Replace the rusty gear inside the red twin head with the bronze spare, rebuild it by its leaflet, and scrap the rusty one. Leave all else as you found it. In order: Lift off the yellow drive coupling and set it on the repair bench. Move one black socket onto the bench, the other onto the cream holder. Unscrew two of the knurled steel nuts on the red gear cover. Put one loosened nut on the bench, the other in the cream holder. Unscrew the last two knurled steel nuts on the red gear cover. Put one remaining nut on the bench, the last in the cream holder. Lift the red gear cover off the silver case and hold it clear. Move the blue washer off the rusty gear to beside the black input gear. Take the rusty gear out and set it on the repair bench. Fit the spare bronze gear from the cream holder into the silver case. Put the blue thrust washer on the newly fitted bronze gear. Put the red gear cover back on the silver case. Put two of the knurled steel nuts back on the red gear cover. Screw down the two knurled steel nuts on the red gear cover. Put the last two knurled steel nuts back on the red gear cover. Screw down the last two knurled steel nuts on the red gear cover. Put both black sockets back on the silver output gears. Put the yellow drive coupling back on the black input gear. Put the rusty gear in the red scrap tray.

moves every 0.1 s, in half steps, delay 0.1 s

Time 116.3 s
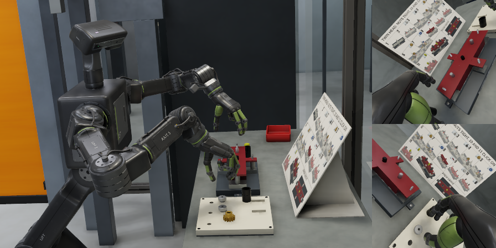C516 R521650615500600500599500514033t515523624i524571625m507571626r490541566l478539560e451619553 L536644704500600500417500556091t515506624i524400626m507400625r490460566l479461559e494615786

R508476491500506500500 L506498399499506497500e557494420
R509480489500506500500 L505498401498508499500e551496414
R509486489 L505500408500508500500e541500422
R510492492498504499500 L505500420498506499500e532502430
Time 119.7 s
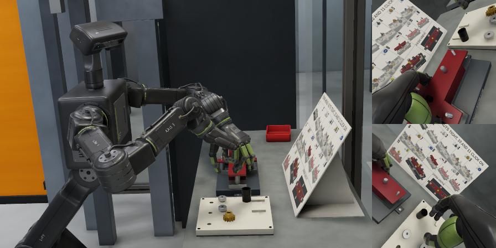C516 R525645611500600500600500508034t515523624i524572625m507571626r490541566l478539560e453617554 L539663671500600500421500562070t515495624i524402626m507417625r490460566l479461559e506624762

Lt501470496i499519500m499509498r500500497l501500497
Lt502461493i499518500m499516497
Lr500500497l501499497
Lt501462491i500519499m499516496r500500497
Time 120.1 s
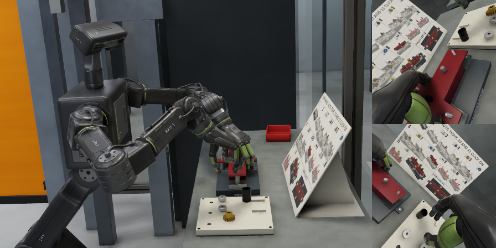C516 R525645611500600500600500508034t515523624i524572625m507571626r490541566l478539560e453617554 L539663671500600500421500562063t516491624i523408626m506418625r490460563l479461556e506624762

Ll500500498
Lr500500497l500500498
Lt500463492l500500498
hold
Lt499463492r499499498l500499498
hold
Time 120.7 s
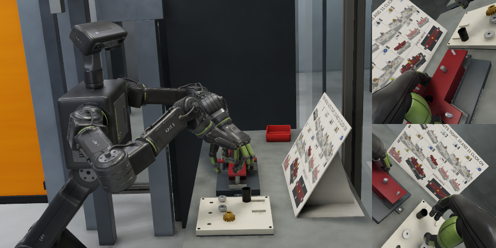C516 R525645611500600500600500508034t515523624i524572625m507571626r490541566l478539560e453617554 L539663671500600500421500562062t516490624i522408625m506418625r490460559l479460553e506624762

L499496502
L499486502i501519500r500499499l500499499
L501476503
L501468503
L498464503t498463492r500499499
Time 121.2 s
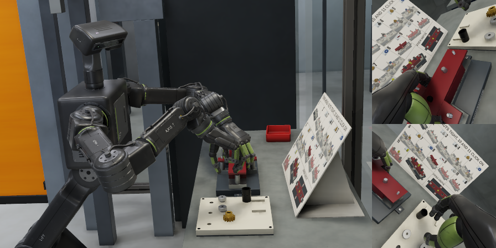C516 R525645611500600500600500508034t515523624i524572625m507571626r490541566l478539560e453617554 L539661671500600500421500562062t516490624i523408625m506418625r490459557l478458551e506623762

L499456502
L501446503500502500500e504466501
L500432507
L499424516
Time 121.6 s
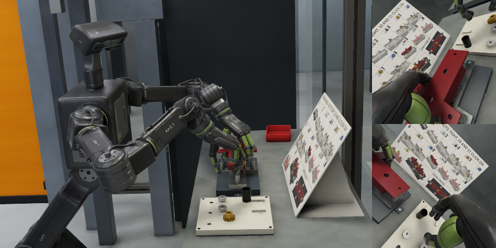C516 R525645611500600500600500508034t515523624i524572625m507571626r490541566l478539560e453617554 L539653671500600500422500562062t514490624i523408625m507418625r490458556l478458551e507618761

L501442539
L503468564
L506488583
L507496588
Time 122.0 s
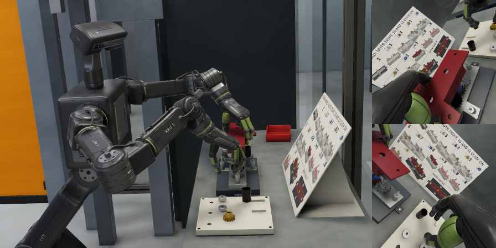C516 R525645611500600500600500508034t515523624i524572625m507571626r490541566l478539560e453617554 L540641679500600500422500562062t514490624i523408625m507418625r490458556l478458551e505613767

L507498588
R498498503 L505498587
R502500518500502500500 L507498588e453498565
R507500540500504500500e542508520 L507498588e450496558
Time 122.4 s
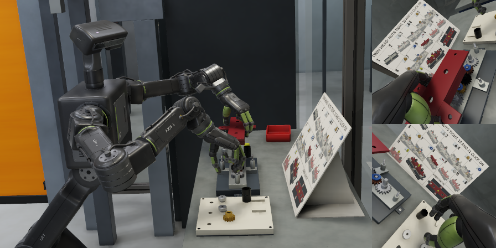C516 R525645612500600500600500508034t515523624i524572625m507571626r490541566l478539560e453617554 L541642698500600500422500562062t514490624i523408625m507418625r490458556l478458551e496615783

R512502565500506500500e562502533 L507498588
R518502586500508500500 L509498589
R520508597500510500500 L507504588501500503500
R523504601500510500500 L507496588
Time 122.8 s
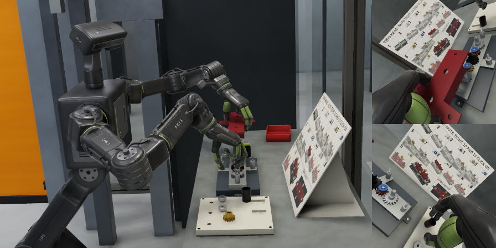C516 R528646625500600500600500503034t515523624i524572625m507571626r490541566l478539560e465619561 L543642717500600500422500562062t514490624i523408625m507418625r490458556l478458551e485615795

R521504600500510500500 L505498587
R519504599500510500500 L506498585
R519504591500508500500 L506496575
R517502580501508498500 L503496564
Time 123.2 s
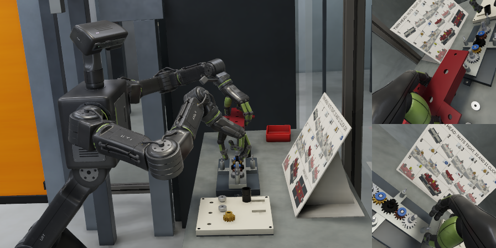C516 R534647647500600500600500495034t515523624i524572625m507571626r490541566l478539560e484620579 L546643737500600499422500562062t514490624i523408625m507418625r490458556l478458551e474615803

R513502561501506498500 L503496547
R507500540501504498500e521494540 L500496529
R502500518 L500494512
L497494501
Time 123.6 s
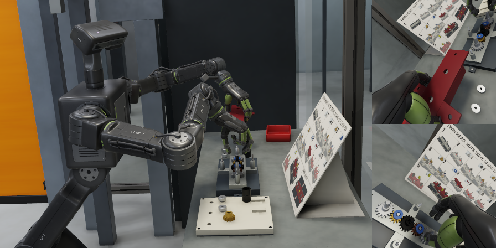C516 R537648662500600500600500491034t515523624i524572625m507571626r490541566l478539560e492620592 L547643749500600499422500562062t514490624i523408625m507418625r490458556l478458551e469614806

hold
hold
Lt502463492m499517497r500499499
hold
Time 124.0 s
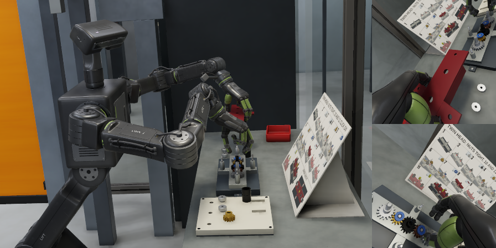C516 R538648662500600500600500491034t515523624i524572625m507571626r490541566l478539560e493620592 L547643749500600500422500562062t514490624i523408625m507418625r490458556l478458551e468614806

R497496498 L498494496
R496496495
hold
hold
hold
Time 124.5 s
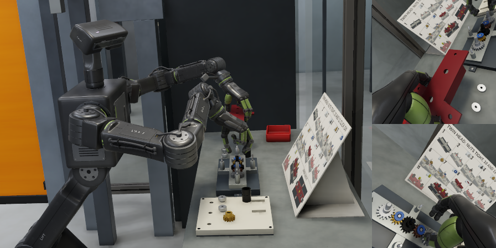C516 R537648662500600500600500491034t515523624i524572625m507571626r490541566l478539560e493620592 L547643749500600500422500562062t515490624i523408625m507417625r490457556l478458551e468614806

R497512498
R497528498
R495538497 L498494496
R495542497499500502500
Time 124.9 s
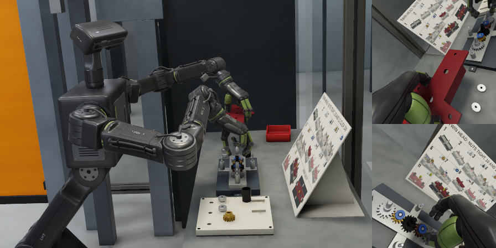C516 R537651662500600500600500491034t515523624i524572625m507571626r490541566l478539560e492622592 L547643749500600500422500562062t515490624i523408625m507417625r490457556l478458551e468614806

R496536495
R498524496
R498516499
R498514499
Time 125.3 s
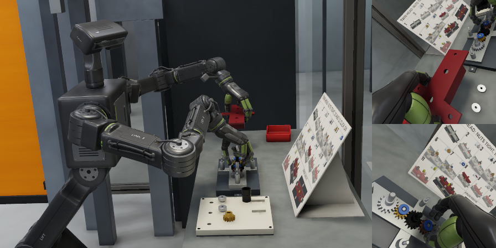C516 R537659662499600499600501491034t515523624i524572625m507571626r490541566l478539560e491626591 L547643748500600500422500562062t515490624i523408625m507417625r490457556l478458551e469614806

R497508498
hold
hold
Rt500505500i500496500m500494500
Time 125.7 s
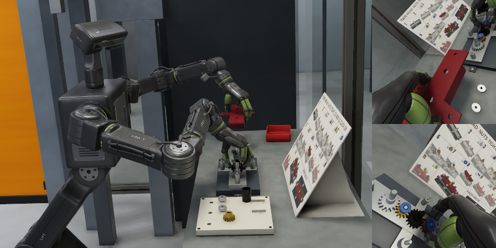C516 R537661662499600500600501491034t515523624i524572625m507571626r490541566l478539560e491627591 L547643748500600500422500562062t515490624i523408625m507417625r490457556l478458551e469614806

hold
Rt500505500i500496500m500494499
Rt500504500i500495500m500496499
Rt500504500m500497500
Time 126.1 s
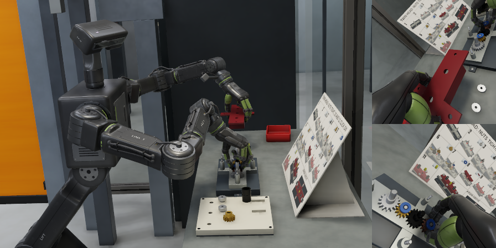C516 R537661662499600500600501491023t515528624i524567625m507565625r490541566l478539560e491627591 L547643748500600500422500562062t515490624i523408625m507417625r490457556l478458551e469614806

Rt500501500i500498500m499500500
Rt500504499i500499500m500498500
Rt501508498i500497499m500496499r500500497l501500497
hold
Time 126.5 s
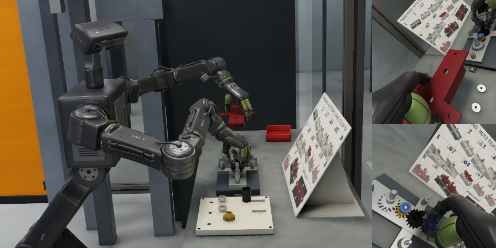C516 R537661662499600500600501491018t515530624i524565625m506563625r490541566l478539560e491627591 L547643748500600500422500562062t515490624i523408625m507417625r490457556l478458551e469614806

Rt500506499r500500497
R498498499t500507498i499497499r500500497l501500497
Rm500497498
Rt501508498i499496499m500496498r500500497
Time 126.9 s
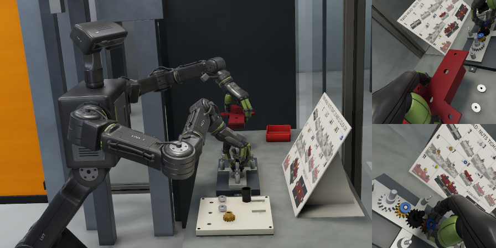C516 R537661662499600499600501491016t515531624i524564625m506562625r490540562l479539556e491627591 L547643748500600500422500562062t515490624i523408625m507417625r490457556l478458551e469614806

Rr500500497l500500498
Rl500500498
R498494499t501509498r499501497l500501498
R497478498
